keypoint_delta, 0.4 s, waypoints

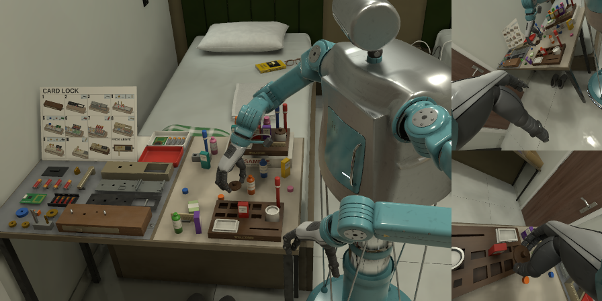R -57 925 1188, 7 100 4, -83 8 -55, 39, tips 15 18 124, 24 72 125, 7 72 126. L 125 810 743, 0 100 0, 72 0 -69, 96, tips 15 12 123, 21 -106 124, 4 -106 125. Base. Camera 1854, -5 55 83, 100 9 0

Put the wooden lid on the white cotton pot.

R581490454494499496519500512t499506499i499497499m500497499 L500500500
